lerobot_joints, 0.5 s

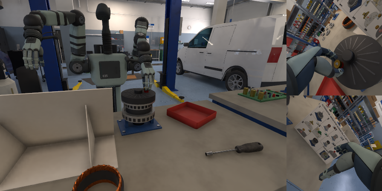R joints 170 -11 -46 107 -47 -31 -1, 457 -327 300, 0 0 -100, 100 0 0, 81, tips 13 -10 103, 18 89 104, 3 90 105, -11 90 102. L joints 156 1 18 101 16 -19 2, 562 119 198, 0 -1 -100, -100 3 0, 36, tips 13 -15 105, 20 -63 106, 5 -64 106, -9 -34 54. Torso joints 620. Base. Camera 1184 -107 384, -89 30 -33, 32 95 1
{"right_j1.pos": 169.9, "right_j2.pos": -11.4, "right_j3.pos": -46.3, "right_j4.pos": 107.3, "right_j5.pos": -46.5, "right_j6.pos": -31.0, "right_j7.pos": -1.4, "right_grip.pos": 100, "right_thumb_x.pos": 12.5, "right_thumb_y.pos": -10.3, "right_thumb_z.pos": 103.3, "right_index_x.pos": 17.8, "right_index_y.pos": 89.0, "right_index_z.pos": 104.3, "right_middle_x.pos": 3.3, "right_middle_y.pos": 89.6, "right_middle_z.pos": 105.3, "right_ring_x.pos": -10.5, "right_ring_y.pos": 89.9, "right_ring_z.pos": 102.2, "left_j1.pos": 156.4, "left_j2.pos": 1.1, "left_j3.pos": 18.4, "left_j4.pos": 101.0, "left_j5.pos": 16.1, "left_j6.pos": -18.6, "left_j7.pos": 1.9, "left_grip.pos": 44, "left_thumb_x.pos": 12.8, "left_thumb_y.pos": -15.2, "left_thumb_z.pos": 104.6, "left_index_x.pos": 19.6, "left_index_y.pos": -63.4, "left_index_z.pos": 105.6, "left_middle_x.pos": 5.4, "left_middle_y.pos": -63.7, "left_middle_z.pos": 105.8, "left_ring_x.pos": -8.6, "left_ring_y.pos": -33.7, "left_ring_z.pos": 54.3, "t1.pos": 619.9, "forward.pos": 0.0, "left.pos": 0.0, "turn_left.pos": 0.0}

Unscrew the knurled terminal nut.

{"right_j1.pos": 170.2, "right_j2.pos": -11.6, "right_j3.pos": -46.3, "right_j4.pos": 107.6, "right_j5.pos": -46.6, "right_j6.pos": -31.0, "right_j7.pos": -1.5, "right_grip.pos": 100, "right_thumb_x.pos": 12.5, "right_thumb_y.pos": -10.3, "right_thumb_z.pos": 103.3, "right_index_x.pos": 17.8, "right_index_y.pos": 89.0, "right_index_z.pos": 104.3, "right_middle_x.pos": 3.3, "right_middle_y.pos": 89.6, "right_middle_z.pos": 105.3, "right_ring_x.pos": -10.6, "right_ring_y.pos": 89.9, "right_ring_z.pos": 102.2, "left_j1.pos": 159.9, "left_j2.pos": 3.3, "left_j3.pos": 17.7, "left_j4.pos": 106.3, "left_j5.pos": 15.9, "left_j6.pos": -17.0, "left_j7.pos": 1.2, "left_grip.pos": 44, "left_thumb_x.pos": 13.0, "left_thumb_y.pos": -15.2, "left_thumb_z.pos": 104.6, "left_index_x.pos": 19.6, "left_index_y.pos": -63.5, "left_index_z.pos": 105.5, "left_middle_x.pos": 5.4, "left_middle_y.pos": -63.5, "left_middle_z.pos": 105.8, "left_ring_x.pos": -8.6, "left_ring_y.pos": -34.0, "left_ring_z.pos": 55.5, "t1.pos": 619.9, "forward.pos": 0.1, "left.pos": 0.1, "turn_left.pos": 0.0}
